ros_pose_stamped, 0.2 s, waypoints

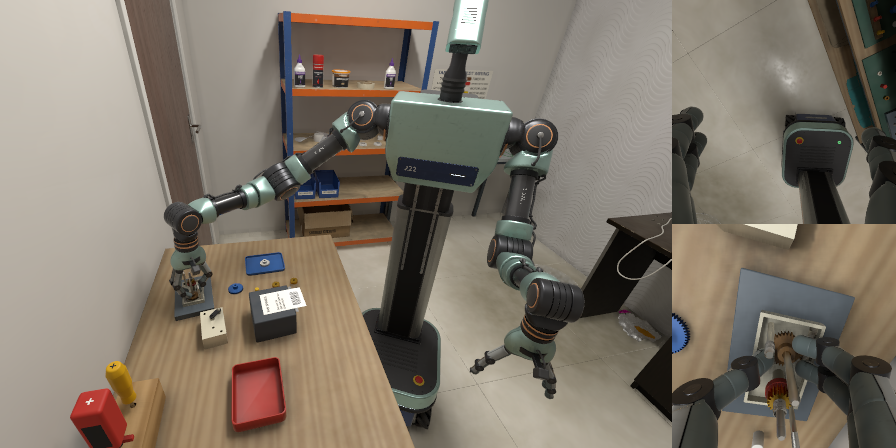R 510 -615 51, 6 -4 -100, 82 -57 7, 16, tips 0 -17 145, 12 15 146, -12 17 146. L 552 229 84, 0 0 -100, 0 -100 0, 126, tips 0 75 145, 12 -74 147, -12 -74 147. Base. Camera 1087 -51 724, -83 -21 -52, -28 96 5
right_pose: {position: {x: 0.5101, y: -0.6149, z: 0.0514}, orientation: {x: 0.887, y: 0.461, z: 0.017, w: 0.029}}
right_gripper: {position: 0.0156}
right_thumb: {thumb_x: 0.0000, thumb_y: -0.0168, thumb_z: 0.1447}
right_index: {index_x: 0.0115, index_y: 0.0150, index_z: 0.1463}
right_middle: {middle_x: -0.0115, middle_y: 0.0167, middle_z: 0.1460}
left_pose: {position: {x: 0.5516, y: 0.2291, z: 0.0844}, orientation: {x: -1.000, y: 0.000, z: 0.001, w: 0.001}}
left_gripper: {position: 0.1261}
left_thumb: {thumb_x: 0.0000, thumb_y: 0.0752, thumb_z: 0.1454}
left_index: {index_x: 0.0115, index_y: -0.0741, index_z: 0.1465}
left_middle: {middle_x: -0.0115, middle_y: -0.0741, middle_z: 0.1465}
base: {forward: 0.0000, left: 0.0000, turn_left: 0.000}

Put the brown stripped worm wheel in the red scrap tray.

right_pose: {position: {x: 0.5099, y: -0.6152, z: 0.0471}, orientation: {x: 0.887, y: 0.461, z: 0.017, w: 0.030}}
right_gripper: {position: 0.0153}
right_thumb: {thumb_x: 0.0000, thumb_y: -0.0169, thumb_z: 0.1457}
right_index: {index_x: 0.0115, index_y: 0.0162, index_z: 0.1463}
right_middle: {middle_x: -0.0115, middle_y: 0.0157, middle_z: 0.1461}
left_pose: {position: {x: 0.5513, y: 0.2292, z: 0.0846}, orientation: {x: -1.000, y: 0.000, z: 0.001, w: 0.000}}
base: {forward: -0.0001, left: 0.0000, turn_left: 0.000}
